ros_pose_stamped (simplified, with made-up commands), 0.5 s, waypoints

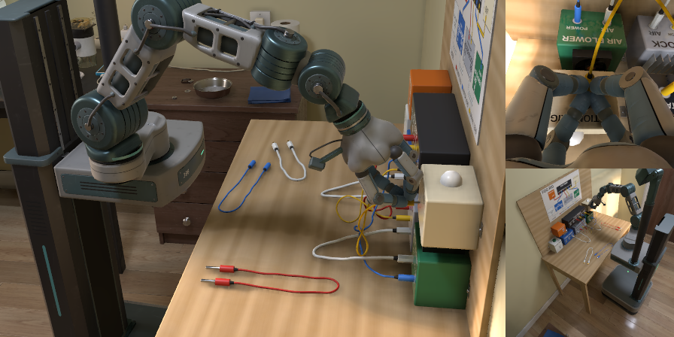R 664 -218 981, 55 10 -83, 46 79 40, 6, tips 0 -15 154, 13 0 154, 0 10 152, -9 0 152. Base. Camera 676 -1212 1551, -24 85 -47, 97 25 -5
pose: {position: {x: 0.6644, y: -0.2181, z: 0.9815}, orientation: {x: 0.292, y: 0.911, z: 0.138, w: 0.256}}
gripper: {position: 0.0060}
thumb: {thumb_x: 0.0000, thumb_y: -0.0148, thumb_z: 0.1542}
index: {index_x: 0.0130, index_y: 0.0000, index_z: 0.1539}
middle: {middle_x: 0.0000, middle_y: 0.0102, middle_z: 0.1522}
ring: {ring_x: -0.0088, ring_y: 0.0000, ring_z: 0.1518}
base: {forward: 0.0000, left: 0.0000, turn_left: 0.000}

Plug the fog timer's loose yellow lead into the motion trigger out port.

pose: {position: {x: 0.6740, y: -0.2179, z: 0.9863}, orientation: {x: 0.304, y: 0.862, z: 0.178, w: 0.364}}
gripper: {position: 0.0000}
thumb: {thumb_x: 0.0000, thumb_y: 0.0001, thumb_z: 0.1452}
index: {index_x: -0.0100, index_y: 0.0000, index_z: 0.1380}
middle: {middle_x: 0.0000, middle_y: -0.0091, middle_z: 0.1390}
ring: {ring_x: 0.0098, ring_y: 0.0000, ring_z: 0.1386}
base: {forward: 0.0003, left: 0.0000, turn_left: 0.001}
